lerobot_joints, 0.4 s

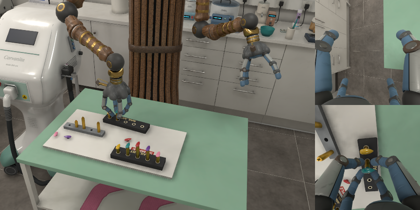R joints 61 47 -109 90 46 -76 -61, 583 -255 869, 0 0 -100, -23 97 0, 31, tips 0 -25 178, 25 0 178, 0 25 178, -25 0 179. L joints 18 -1 2 120 1 -84 87, 625 439 1079, 54 19 -82, 31 -95 -2, 195, tips 0 110 179, 110 0 179, 0 -110 179, -110 0 179. Torso joints 619. Base. Camera 1797 -212 1721, -83 11 -55, 10 99 4
{"right_j1.pos": 60.6, "right_j2.pos": 47.4, "right_j3.pos": -109.5, "right_j4.pos": 90.0, "right_j5.pos": 45.7, "right_j6.pos": -75.7, "right_j7.pos": -60.6, "right_grip.pos": 16, "right_thumb_x.pos": 0.0, "right_thumb_y.pos": -25.5, "right_thumb_z.pos": 178.3, "right_index_x.pos": 25.0, "right_index_y.pos": 0.1, "right_index_z.pos": 178.3, "right_middle_x.pos": -0.1, "right_middle_y.pos": 25.1, "right_middle_z.pos": 178.4, "right_ring_x.pos": -25.4, "right_ring_y.pos": 0.1, "right_ring_z.pos": 178.5, "left_j1.pos": 18.4, "left_j2.pos": -1.1, "left_j3.pos": 2.0, "left_j4.pos": 120.1, "left_j5.pos": 0.5, "left_j6.pos": -83.8, "left_j7.pos": 87.5, "left_grip.pos": 100, "left_thumb_x.pos": 0.0, "left_thumb_y.pos": 109.8, "left_thumb_z.pos": 178.8, "left_index_x.pos": 109.8, "left_index_y.pos": 0.0, "left_index_z.pos": 178.8, "left_middle_x.pos": 0.0, "left_middle_y.pos": -109.8, "left_middle_z.pos": 178.8, "left_ring_x.pos": -109.8, "left_ring_y.pos": 0.0, "left_ring_z.pos": 178.8, "t1.pos": 618.6, "forward.pos": 0.0, "left.pos": 0.0, "turn_left.pos": 0.0}

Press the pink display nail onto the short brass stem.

{"right_j1.pos": 62.7, "right_j2.pos": 50.4, "right_j3.pos": -108.3, "right_j4.pos": 94.6, "right_j5.pos": 48.1, "right_j6.pos": -78.9, "right_j7.pos": -61.6, "right_grip.pos": 16, "right_thumb_x.pos": 0.0, "right_thumb_y.pos": -25.6, "right_thumb_z.pos": 178.3, "right_index_x.pos": 25.9, "right_index_y.pos": 0.1, "right_index_z.pos": 178.3, "right_middle_x.pos": -0.1, "right_middle_y.pos": 24.9, "right_middle_z.pos": 178.4, "right_ring_x.pos": -25.4, "right_ring_y.pos": 0.1, "right_ring_z.pos": 178.5, "left_j1.pos": 18.4, "left_j2.pos": -1.1, "left_j3.pos": 2.0, "left_j4.pos": 120.1, "left_j5.pos": 0.5, "left_j6.pos": -83.8, "left_j7.pos": 87.5, "left_grip.pos": 100, "left_thumb_x.pos": 0.0, "left_thumb_y.pos": 109.8, "left_thumb_z.pos": 178.8, "left_index_x.pos": 109.9, "left_index_y.pos": 0.0, "left_index_z.pos": 178.8, "left_middle_x.pos": 0.0, "left_middle_y.pos": -109.9, "left_middle_z.pos": 178.8, "left_ring_x.pos": -109.9, "left_ring_y.pos": 0.0, "left_ring_z.pos": 178.8, "t1.pos": 618.6, "forward.pos": -0.1, "left.pos": -0.1, "turn_left.pos": 0.0}
